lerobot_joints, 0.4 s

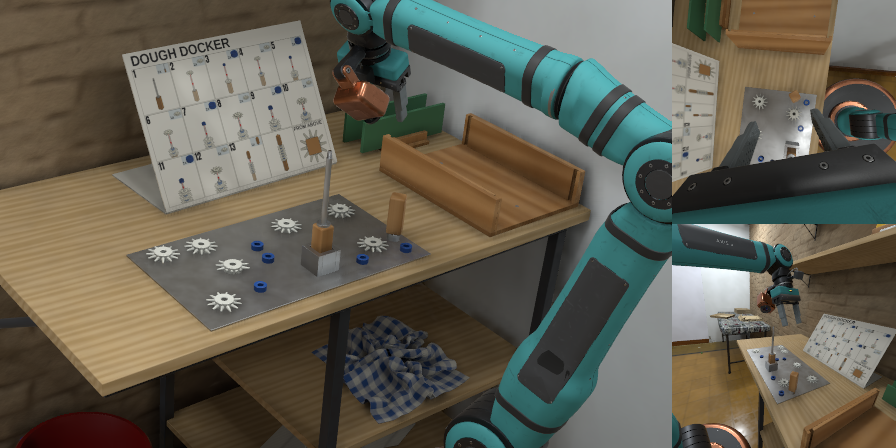R joints -14 -23 107 -24 92 -97, 436 -1 1096, 13 -38 -91, -94 -34 0, 72. Camera -871 1191 1820, 67 -57 -48, -61 -79 8
{"j1.pos": -13.7, "j2.pos": -22.7, "j3.pos": 107.4, "j4.pos": -23.8, "j5.pos": 92.5, "j6.pos": -97.5, "grip.pos": 65}

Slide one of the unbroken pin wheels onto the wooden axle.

{"j1.pos": -12.1, "j2.pos": -27.0, "j3.pos": 114.9, "j4.pos": -21.7, "j5.pos": 81.1, "j6.pos": -115.7, "grip.pos": 65}
